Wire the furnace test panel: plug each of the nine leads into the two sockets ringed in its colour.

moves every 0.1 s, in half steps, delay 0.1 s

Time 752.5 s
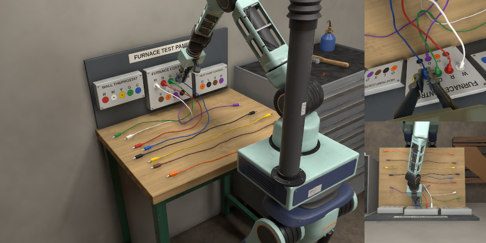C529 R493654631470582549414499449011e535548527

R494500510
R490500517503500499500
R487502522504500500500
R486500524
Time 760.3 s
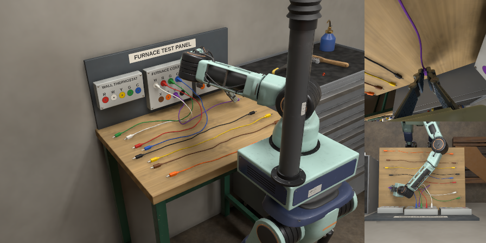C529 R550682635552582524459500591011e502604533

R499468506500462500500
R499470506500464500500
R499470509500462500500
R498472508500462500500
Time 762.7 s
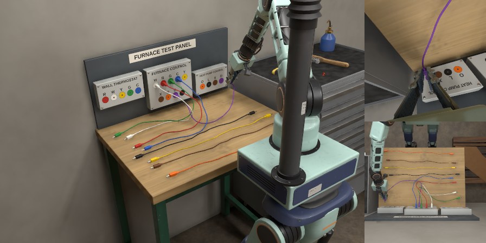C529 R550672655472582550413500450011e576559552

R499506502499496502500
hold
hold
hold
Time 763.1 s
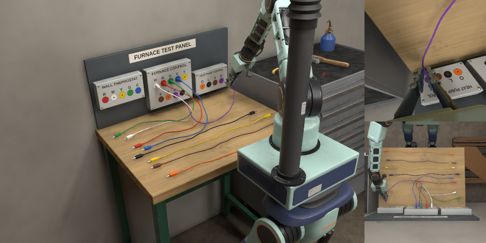C529 R550673655470582549414500449011e577560553

hold
R494502510
R488502521
R483502525
R485502521501500498500
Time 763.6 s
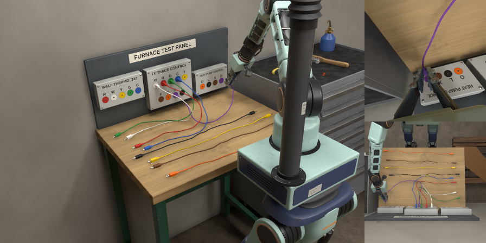C529 R548673658470582549414499449011e574562555

R489500519
R492500514
R493500512
R494500510
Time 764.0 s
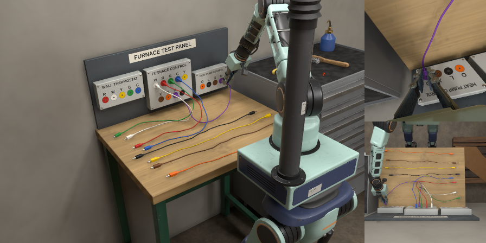C529 R546673662471582549414500449011e572564556

hold
hold
hold
R493500512
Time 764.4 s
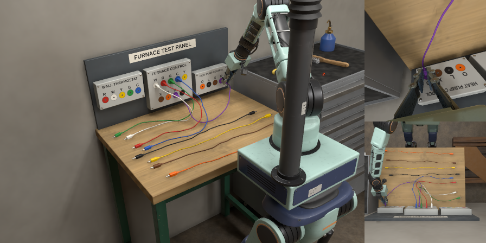C529 R546673663471582549414500449011e571565557

R489500519502500501500
R487500522503500502500
R485500526
R488500521
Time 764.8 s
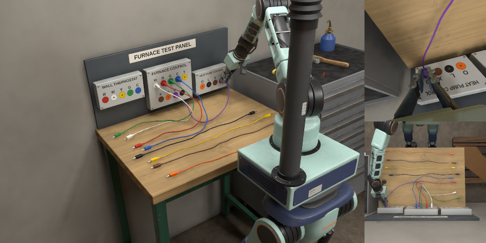C529 R545673665470582549414500449011e570567558

hold
hold
R495500509
R501500498502500501500
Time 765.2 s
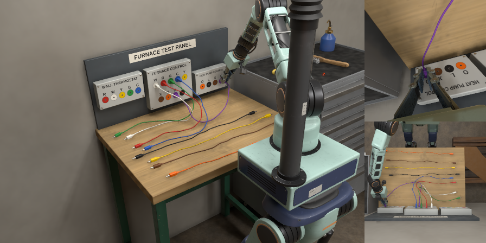C529 R545673665471582549414500449011e570567558

R500500496
R500500496500500500500
hold
hold
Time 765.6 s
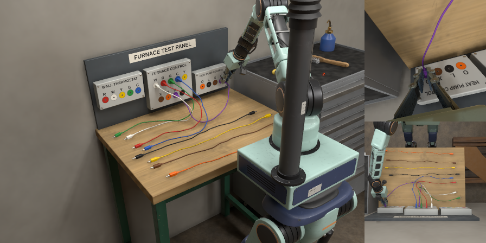C529 R545673665471582549414500449011e571566558

R499500497500500500510
hold
R501498498
hold
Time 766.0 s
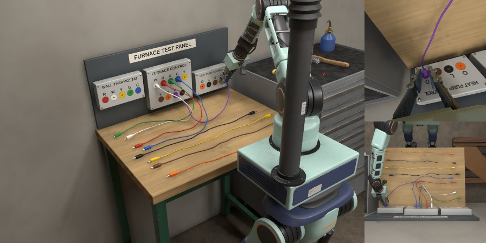C529 R545673664471582550414500449021e571566557

R503488490
R504464477
R495442462500494500500
R476428451498484499500
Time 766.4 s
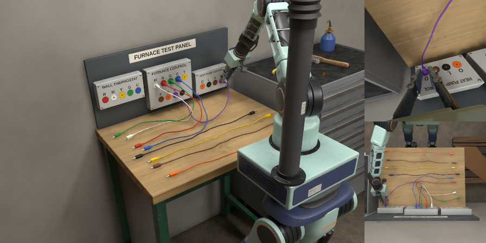C529 R545666659470582549415500448021e572559552

R453434442498476499500
R433448441498472499500
R421464441499472502500
R413474439499470502500e484478472
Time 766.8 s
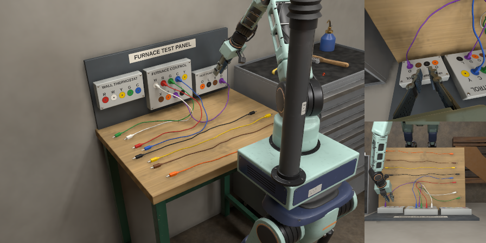C529 R531654647461582542426500432021e571549544

R414480437500468500500
R411484438498468499500
R413488439498468499500
R414492437499466502500
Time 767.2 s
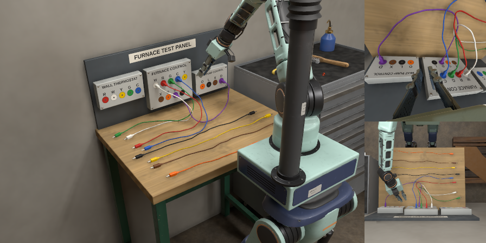C529 R512650633453582532445501416021e567546539

R413492439499466502500
R413492439500466500500
R412494440500466500500
R411494438499466502500
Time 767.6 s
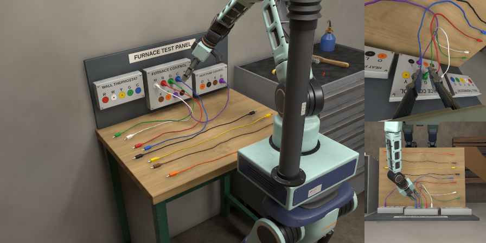C529 R493648620446582519468501405021e563546538

R411498438499466502500
R413500439500466500500
R410504439500464500500
R409508441500466500500
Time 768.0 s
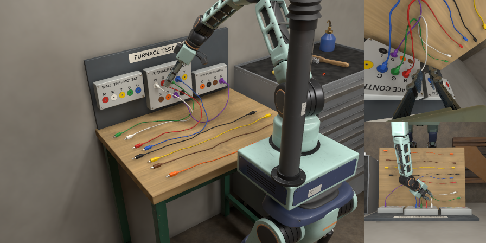C529 R473648606443582504494500400021e557549540

R412516445500466500500
R411520447499468502500
R411528449499468502500
R412536452500468500500e439552520
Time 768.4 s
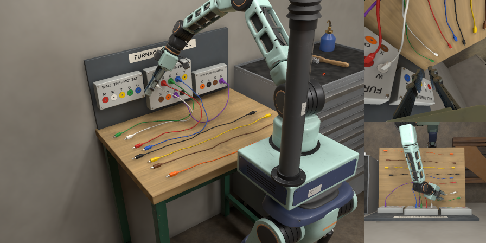C529 R453653594444582489520500402021e547557545

R413544458500470500504e435562519
R418554465501472503500e437572520
R426564472501472503500
R429572479500474500500
